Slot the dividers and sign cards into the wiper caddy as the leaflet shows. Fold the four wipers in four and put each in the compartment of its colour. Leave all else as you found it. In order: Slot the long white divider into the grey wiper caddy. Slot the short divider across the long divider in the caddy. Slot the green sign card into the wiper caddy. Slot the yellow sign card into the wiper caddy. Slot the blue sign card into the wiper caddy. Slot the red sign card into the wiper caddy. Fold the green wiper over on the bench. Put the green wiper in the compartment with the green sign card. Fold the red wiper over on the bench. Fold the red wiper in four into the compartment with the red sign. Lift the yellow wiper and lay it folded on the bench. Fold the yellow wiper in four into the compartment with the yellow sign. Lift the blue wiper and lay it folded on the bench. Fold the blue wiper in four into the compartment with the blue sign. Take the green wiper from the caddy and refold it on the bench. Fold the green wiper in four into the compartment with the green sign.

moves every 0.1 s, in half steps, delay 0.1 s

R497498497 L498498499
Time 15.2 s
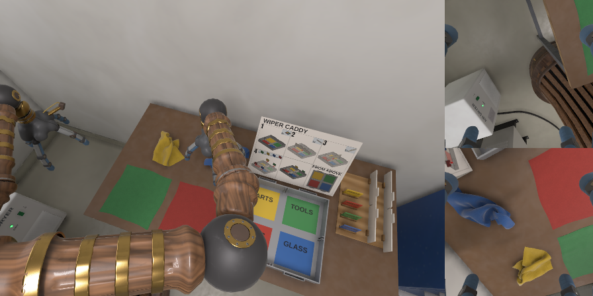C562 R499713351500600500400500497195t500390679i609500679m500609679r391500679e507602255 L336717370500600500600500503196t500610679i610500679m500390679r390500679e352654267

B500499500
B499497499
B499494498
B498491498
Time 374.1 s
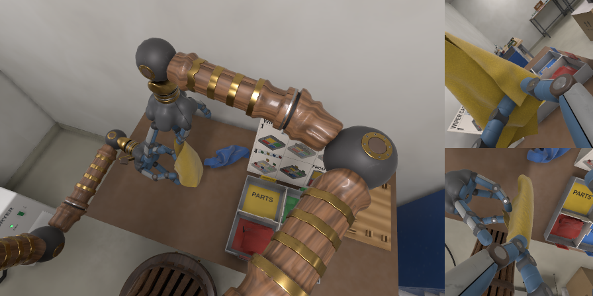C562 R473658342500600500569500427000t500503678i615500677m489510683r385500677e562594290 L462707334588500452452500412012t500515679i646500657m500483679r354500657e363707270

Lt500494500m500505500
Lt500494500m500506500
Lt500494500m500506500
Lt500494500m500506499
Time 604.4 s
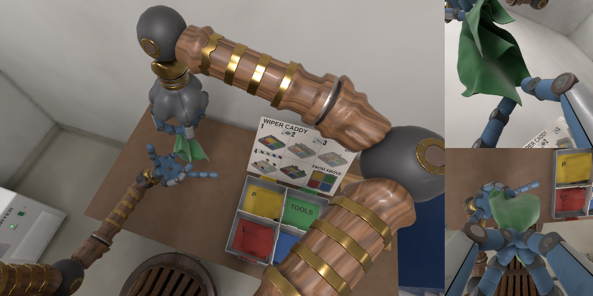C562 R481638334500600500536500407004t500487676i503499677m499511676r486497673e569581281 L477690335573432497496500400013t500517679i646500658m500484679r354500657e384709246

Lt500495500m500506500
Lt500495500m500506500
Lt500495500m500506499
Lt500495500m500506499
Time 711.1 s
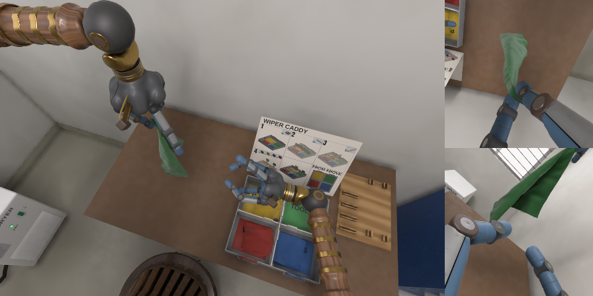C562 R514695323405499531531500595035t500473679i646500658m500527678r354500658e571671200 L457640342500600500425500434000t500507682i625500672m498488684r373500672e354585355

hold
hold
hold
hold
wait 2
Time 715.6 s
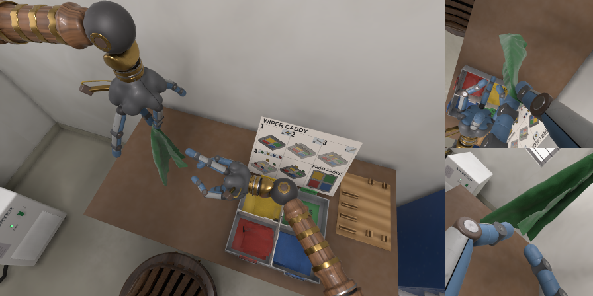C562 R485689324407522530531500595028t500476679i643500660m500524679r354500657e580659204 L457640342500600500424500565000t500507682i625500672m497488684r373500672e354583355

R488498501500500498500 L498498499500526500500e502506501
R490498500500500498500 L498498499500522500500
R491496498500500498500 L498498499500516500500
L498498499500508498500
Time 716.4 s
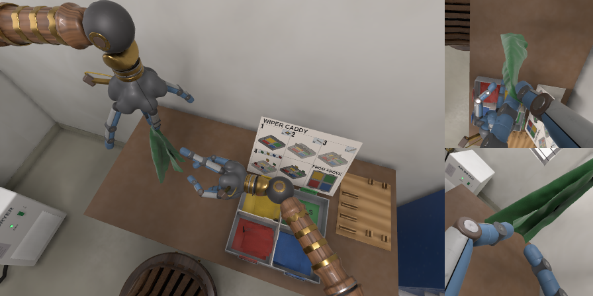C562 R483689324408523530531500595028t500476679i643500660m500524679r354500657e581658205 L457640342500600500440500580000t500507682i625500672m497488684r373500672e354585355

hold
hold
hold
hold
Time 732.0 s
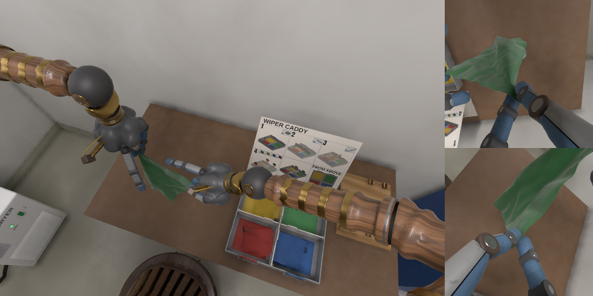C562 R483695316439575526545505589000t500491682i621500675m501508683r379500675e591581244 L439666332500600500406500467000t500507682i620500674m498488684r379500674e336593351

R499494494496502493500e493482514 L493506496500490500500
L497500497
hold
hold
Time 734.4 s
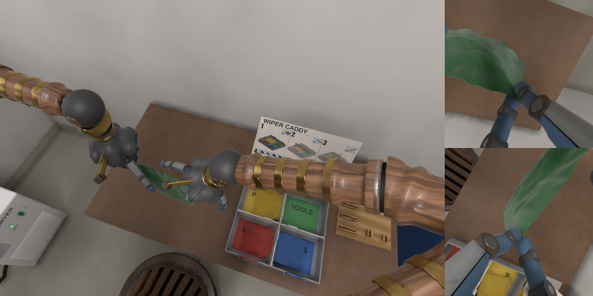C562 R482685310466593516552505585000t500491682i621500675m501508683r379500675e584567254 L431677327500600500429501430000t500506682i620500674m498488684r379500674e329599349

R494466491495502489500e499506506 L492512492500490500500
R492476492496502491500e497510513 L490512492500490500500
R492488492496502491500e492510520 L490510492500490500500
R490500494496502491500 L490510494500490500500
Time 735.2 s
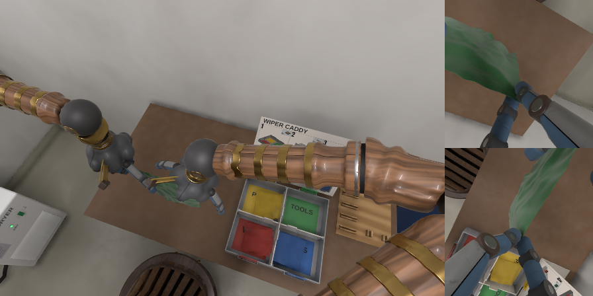C562 R480682308479597510555503583000t500491682i621500675m501508683r379500675e580567261 L427683325500600500439500420000t500506682i620500674m498488684r379500674e326603347

R490510492496502493500 L492510494
R492510494496502493500 L490510492
R490510494496502493500 L490510492
R490508494496500493500 L492510494
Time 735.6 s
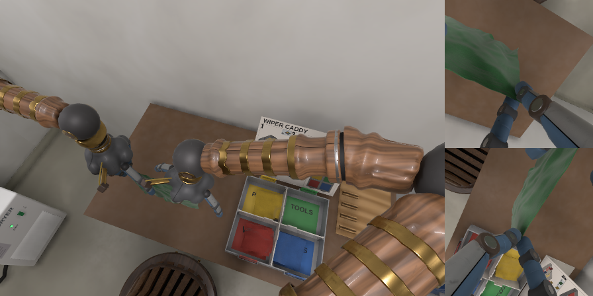C562 R478685307486599507557502582000t500491682i621500675m501508683r379500675e574567270 L425685324500600500440500420000t500506682i620500674m498488684r379500674e324605346

R490508494496500493500 L492508494
R490510494496502493500 L492508494
R490510492497502495500 L492508494
R490508494497502495500 L492508494
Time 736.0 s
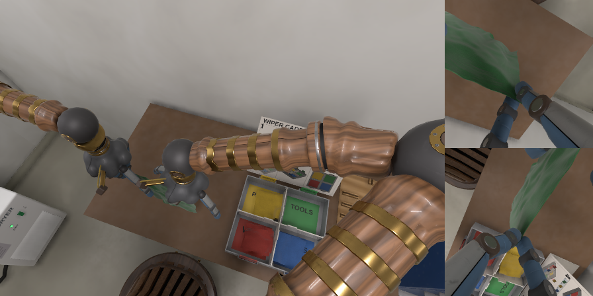C562 R476687306491599504557502582000t500491682i621500675m501508683r379500675e570568276 L424688323500600500440500420000t500506682i620500674m498488684r379500674e322606345

R492508494499502494500 L494508493
R492508494499500494500 L494508493
R490508494497500495500 L494508493
R491506496e484500518 L494508493
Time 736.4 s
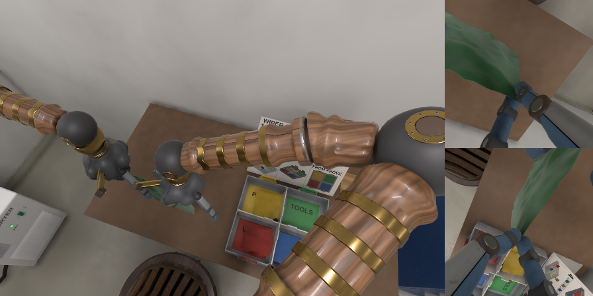C562 R474690305495600502558501581000t500491682i621500675m501508683r379500675e566569281 L422690322500600500440500420000t500506682i620500674m498488684r379500674e321608345

R493506496499502496500 L492508494t500489495
R492506494499502496500 L494506493
R492508494497500497500 L495506495
R495508495 L495506495
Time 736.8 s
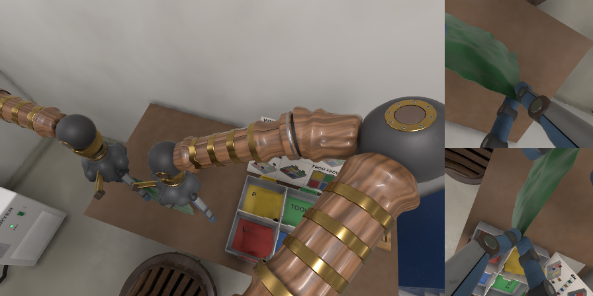C562 R473691304498600501559500581000t500491682i621500675m501508683r379500675e563569284 L421692322500600500440500420000t500506682i620500674m498488684r379500674e320609344

R493506496500500498500 L497506495
R493504496 L497506495
R495504495500500498500 L494504493
R495506495 L496504493
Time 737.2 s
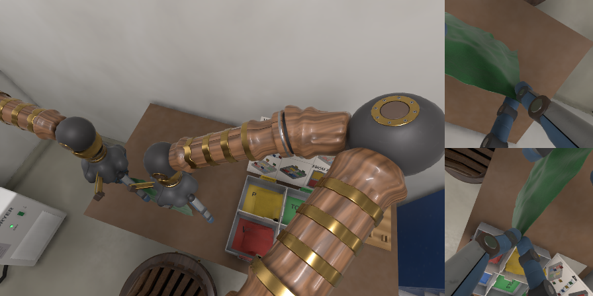C562 R471693304499600500559500581000t500491682i621500675m501508683r379500675e561571287 L420693321500600500440500420000t500506682i620500674m498488684r379500674e319610343

R495506495 L497504495
Le500496500
hold
hold
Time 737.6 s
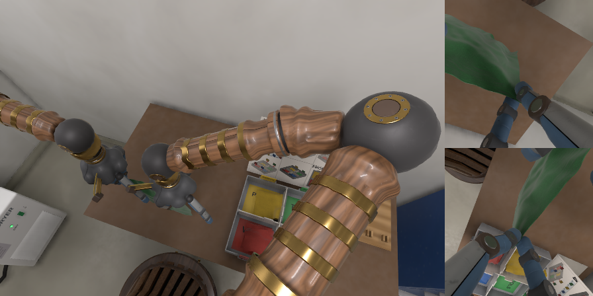C562 R471694304499600500559500581000t500491682i621500675m501508683r379500675e560571288 L419694321500600500440500420000t500506682i620500674m498488684r379500674e318610343

hold
hold
hold
R501500496 L501498498
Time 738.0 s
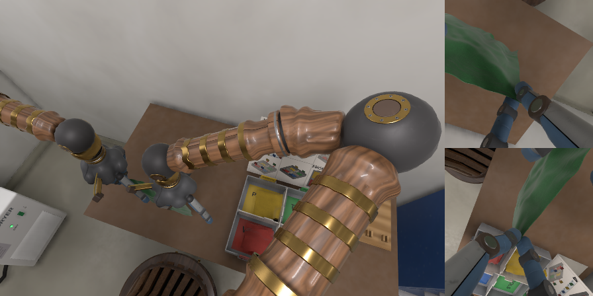C562 R471694304499600500559500581000t500491682i621500675m501508683r379500675e560571288 L419694321500600500440500420000t500506682i620500674m498488684r379500674e318610343

R503500495 L503498497
hold
hold
hold
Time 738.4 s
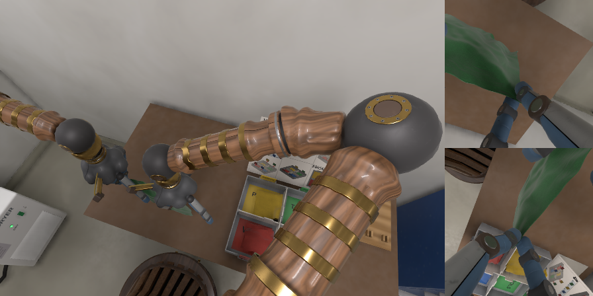C562 R471694304499600500559500581000t500491682i621500675m501508683r379500675e560572288 L420694321500600500440500420000t500506682i620500674m498488684r379500674e319610343

hold
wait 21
R501502498 L501502498500498500500
R501508498 L501508498
R501516498 L500516498
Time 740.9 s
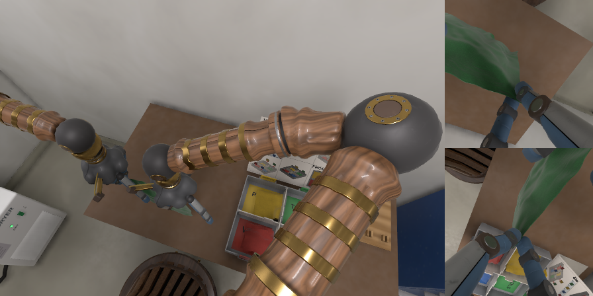C562 R471694304499600500559500581000t500491682i621500675m501508683r379500675e560572288 L420694321500600500441500419000t500506682i620500674m498488684r379500674e319611343

R502524500 L500524498
R502528500500498500500e494520510 L500530500500498500500
R502532500 L500532502
R502534500 L500534500502498500500
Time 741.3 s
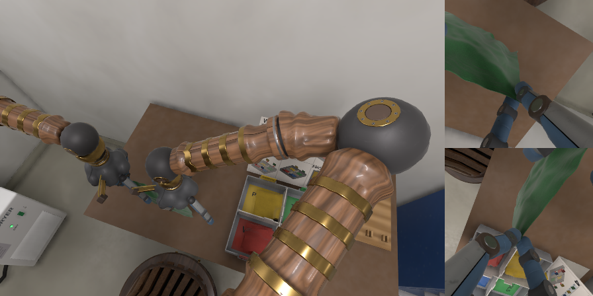C562 R471700304500600500558500581000t500491682i621500675m501508683r379500675e560577290 L420700321500600500441500419000t500506682i620500674m498488684r379500674e319615342

R502534500500498500500 L502534500502498500500
R502534500 L502534500500498500500e502516500
R502534501502498500500 L500532502500498500500
R505532505e496520507 L502530508
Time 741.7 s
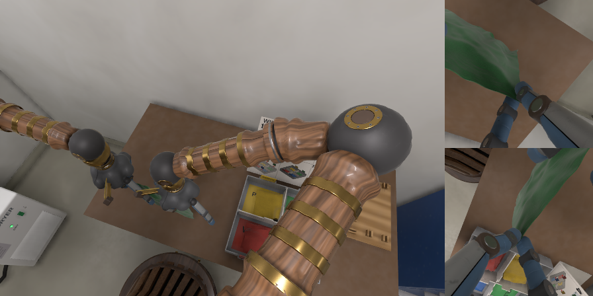C562 R472707305500600500557500582000t500491682i621500675m501508683r379500675e559582291 L420707322500600500442500418000t500506682i620500674m498488684r379500674e319618342

R507528513 L505528513
R509524521 L508524519
R510520524 L510520524
R510518526 L510516526
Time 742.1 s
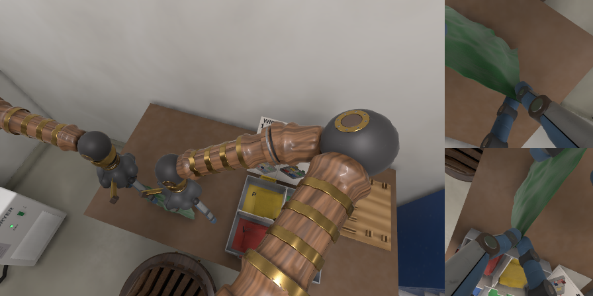C562 R473715309500600500557500582000t500491682i621500675m501508683r379500675e559587292 L421715326500600500443500418000t500506682i620500674m498488684r379500674e321622342

R510516526 L510516526
R510514526e499508502 L510516526
R512516526e499508502 L510516526
R510518526e495510505 L512516526
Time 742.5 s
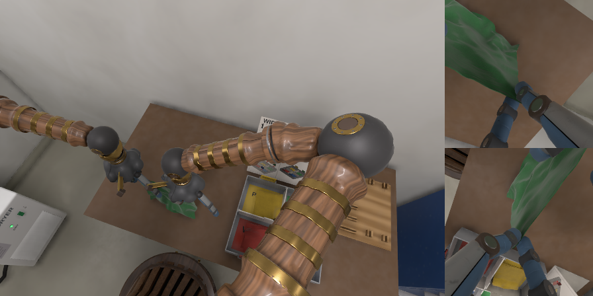C562 R475719315500600500557500582000t500491682i621500675m501508683r379500675e559590293 L423719333500600500443500418000t500506682i620500674m498488684r379500674e323624343

R510518524 L510516526
R510518524 L508518527502498500500
R510520524 L510520524e514504505
R510520524 L509520522
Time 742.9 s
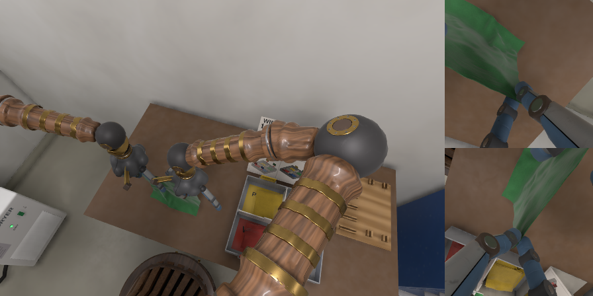C562 R477722321500600500557500582000t500491682i621500675m501508683r379500675e558592293 L425722339500600500443500418000t500506682i620500674m498488684r379500674e324625343

R509520522 L509520522
R509522522 L509520522
R509522522 L509520522
R510520524e490514509 L510520524
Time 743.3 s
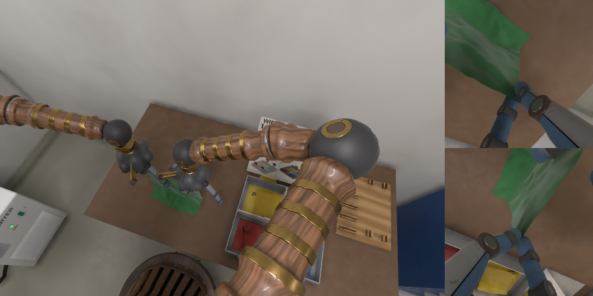C562 R479728328500600500557500582000t500491682i621500675m501508683r379500675e557597294 L427728345500600500444500417000t500506682i620500674m498488684r379500674e328627344

R510520524 L510522524
R507520523 L509520522
R507522523 L509520522
R510520524 L510520524
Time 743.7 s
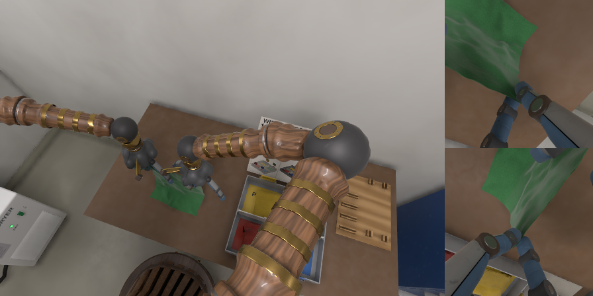C562 R481733334500600500557500582000t500491682i621500675m501508683r379500675e555600296 L429733351500600500443500418000t500506682i620500674m498488684r379500674e331630344

R509520522 L509520522
R509522522 L509520522e520506506
R510522524 L508520525
R510520524e486518509 L508520525
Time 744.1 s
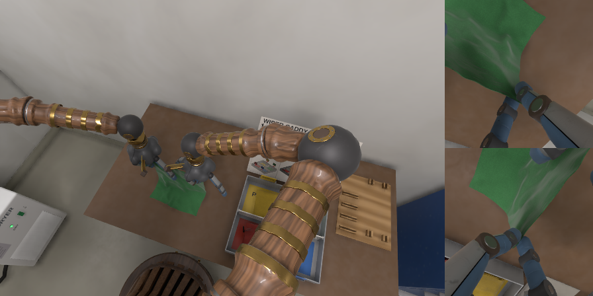C562 R483738340500600500557500582000t500491682i621500675m501508683r379500675e554605296 L431738357500600500443500418000t500506682i620500674m498488684r379500674e334632345

R509520522 L509520522
R509520522 L509520522
R509520522 L509520522
R507518521 L509518521
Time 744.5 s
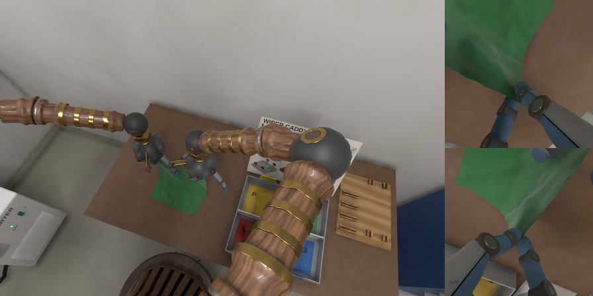C562 R485743346500600500557500582000t500491682i621500675m501508683r379500675e552609298 L433743363500600500443500418000t500506682i620500674m498488684r379500674e338635346

R506516517 L506516517
R505510511 L505510511
R503504505 L503504505
hold
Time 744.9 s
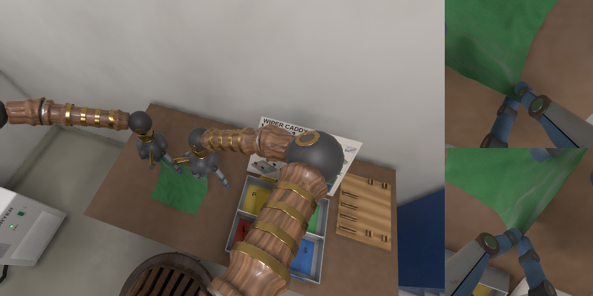C562 R486747350500600500557500582000t500491682i621500675m501508683r379500675e551611298 L435747367500600500443500418000t500506682i620500674m498488684r379500674e340636346

R501500498
L500498498500500500500
hold
hold
hold
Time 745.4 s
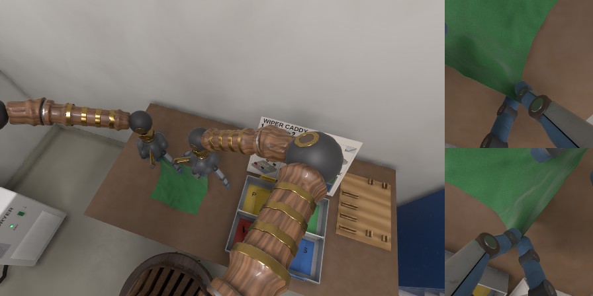C562 R487747350500600500557500582000t500491682i621500675m501508683r379500675e551612298 L435747367500600500443500418000t500506682i620500674m498488684r379500674e340636346

R499498494 L501500494502500500500
R498498490502498500500e505510495 L498500490
R496500482505498497500e506518492 L494500485505500497500e491498498
R492500475507500494500e506518492 L493500479509500494500
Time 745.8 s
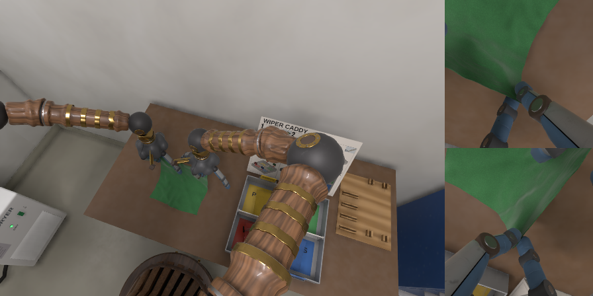C562 R486747348501600502556498583000t500491682i621500675m501508683r379500675e552613297 L434747366501600502444503418000t500506682i620500674m498488684r379500674e338636345

R489500472509500494500 L491500471509500494500
R486500468511500493500 L488500468511500493500
R488500468511500493500 L488502468510500491500
R488502468509500494500 L489504470510500491500
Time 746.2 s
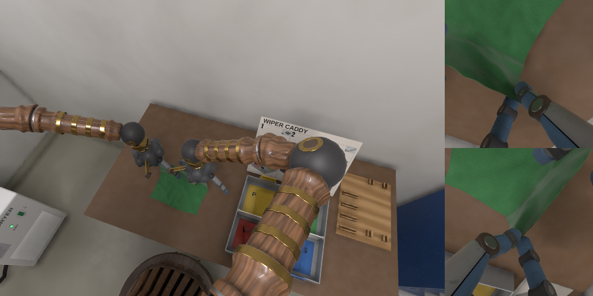C562 R484747342505599510556489582000t500491682i621500675m501508683r379500675e553614296 L432748360507599510444512418000t500506682i620500674m498488684r379500674e331638342

R488502468508500492500e495506503 L491504469513500493500
R488504468510500491500e489508507 L491504469513500493500
R490506467512500491500e491514504 L489506470512500491500
R490508467512500491500e489518505 L490510467512500491500
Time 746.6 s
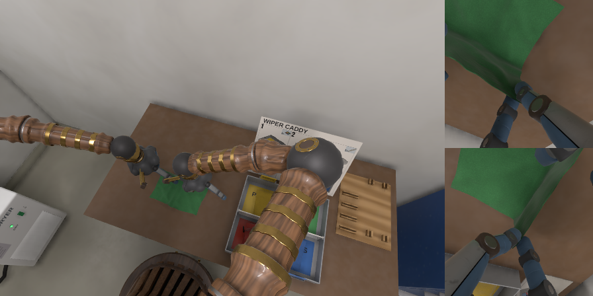C562 R482748336511598517555479581000t500491682i621500675m501508683r379500675e552616297 L430749354513597519445523420000t500506682i621500674m498488684r379500674e324642336

R488510468512500491500e487522505 L490512467512500491500
R488512468512500491500e485524506 L489510472512500491500
R491512469512500491500 L491512471512500491500
R491512469514500491500e492546494 L491514471512500491500
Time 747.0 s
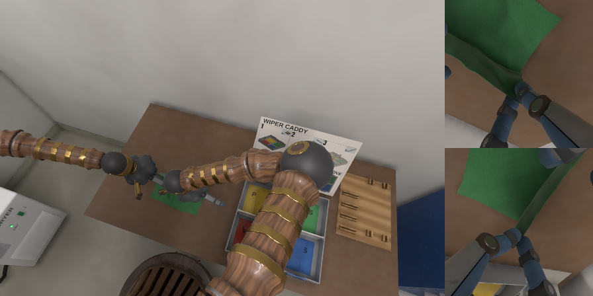C562 R479751329517595526553468578000t500491682i621500675m501508683r379500675e549621297 L428752348520594528447534422000t500506682i621500674m498488684r379500674e317648329

R491514469514500491500e498564482 L491514471513500493500
R491516471512500491500e492560485 L492514473513500493500
R491518471512500491500e492558483 L494516473511500493500
R489520472511500493500e495564477 L494520473509500494500
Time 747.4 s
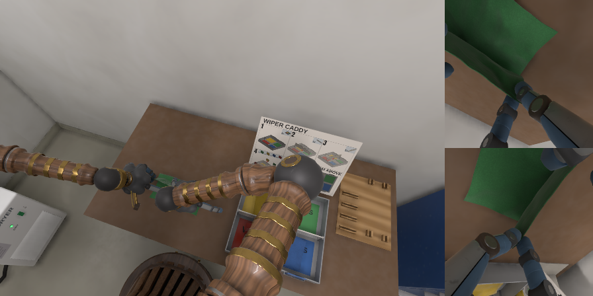C562 R477754324524590535551457575000t500491682i621500675m501508683r379500675e548634294 L426755342525590536449544426000t500506682i621500674m498488685r379500674e312654321

R492520475511502493500e490554482 L492520475509500494500
R493522477511500493500e480540494 L493520477511500493500
R492522475511500493500e477534497 L491520479511500493500
R492522475510500491500e484548483 L493522479509500494500
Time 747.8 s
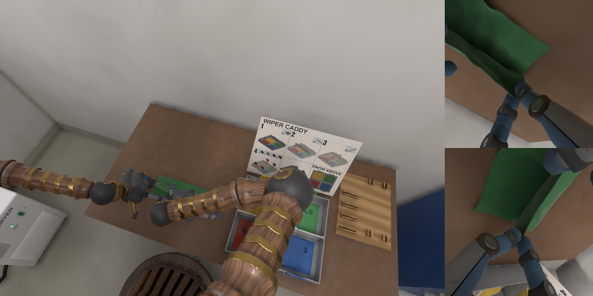C562 R476759319528586542549450571000t500491682i621500675m501508683r379500675e545644291 L425760338529586543452552429000t500506682i621500674m498488685r379500674e308660313

R493524479509500494500e491558471 L495524479509500494500
R495526481507500494500e489548478 L495526481507500494500
R498526482507500494500e483532490 L496524482505500497500
R496528482507500496500e480526494 L497524486505500497500
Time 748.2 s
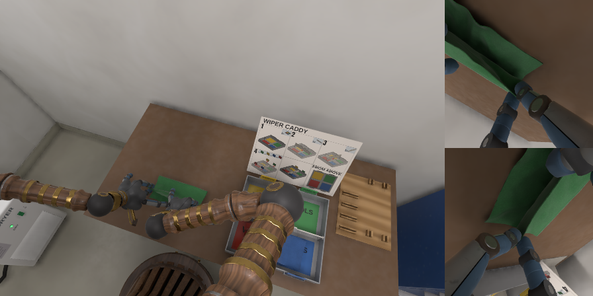C562 R475765315532582547547443568000t500491682i621500675m501508683r379500675e542655286 L423765334532582547454557432000t500506682i621500674m498488685r379500674e306665306

R495526487505500497500 L497524486e490528459
R495520489503500497500 L497520488503500497500e487534444
R498512490504500499500 L500512492e490530449
R500508492 L500504498502500500500e493522463
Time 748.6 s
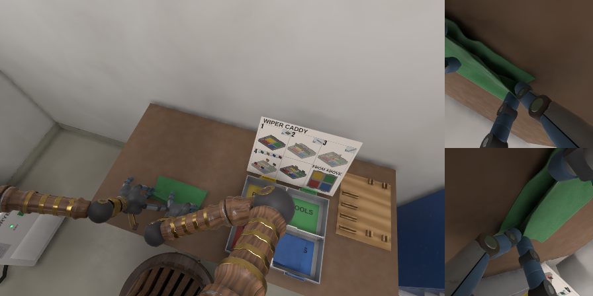C562 R474770313534580550546440566000t500491682i621500675m501508683r379500675e538659286 L423770333534580549455560434000t500506682i621500674m498488685r379500674e304671296

L502500500e497512480
R502500500 Le501502496
hold
hold
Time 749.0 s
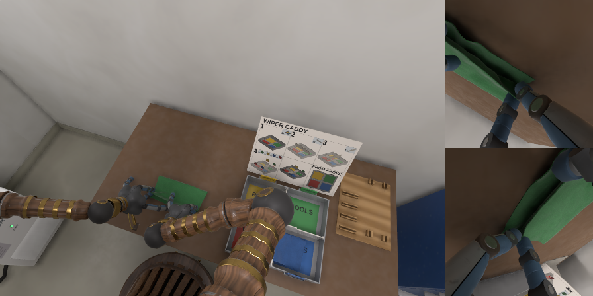C562 R474770313533580550546440566000t500491682i621500675m501508683r379500675e538659285 L423770333534580550455560434000t500506682i621500674m498488685r379500674e304673293

hold
hold
hold
R501498498498500500500t500509495i502500498m499487494r497500498 L501498496497500503500t500491496i503500499m502516492r498500499
R501496496495500503500t500502496i512500493m499496496r488500493 L501496494491500506500t500499498i510500495m502507494r489500494
